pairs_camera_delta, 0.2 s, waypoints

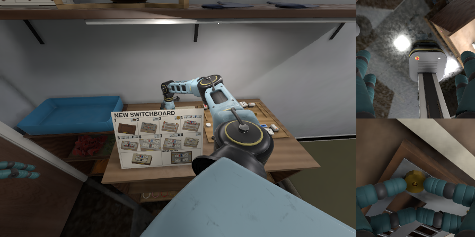R -70 -21 837, -7 73 68, 63 56 -54, 17, tips 18 -17 107, 19 16 106, -19 6 101, -19 -6 100. L -465 192 308, 0 70 72, 58 -58 57, 112, tips 19 66 131, 19 -66 131, -19 -66 131, -19 66 131. Base. Head -54 46. Camera 627, 0 -70 -72

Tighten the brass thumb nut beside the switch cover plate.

R: position x=+0 y=-1 z=+1 rotation rx=+0.1 ry=+3.3 rz=+3.4 grip=-17 thumb thumb_x=+0 thumb_y=+10 thumb_z=-4 index index_x=+0 index_y=-12 index_z=-7 middle middle_x=+0 middle_y=-3 middle_z=+1 ring ring_x=+0 ring_y=+3 ring_z=+1 | L: position x=+0 y=+0 z=-1 rotation rx=+0.1 ry=+0.0 rz=+0.0 | base forward=+0 left=+0 turn_left=+0.0 | head pan=+0.2 tilt=+0.0
